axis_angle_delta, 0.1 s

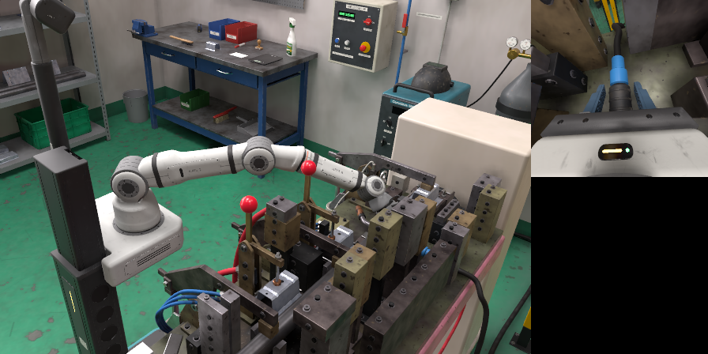R 589 -714 999, 9 -75 -65, -99 0 -14, 52. Base. Camera -597 -1150 1933, 64 58 -51, 68 -73 2

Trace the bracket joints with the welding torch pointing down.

position: 0.0 0.5 1.3; rotation: 1.00 0.07 0.00 1.5
base: 0.0 0.0 0.0
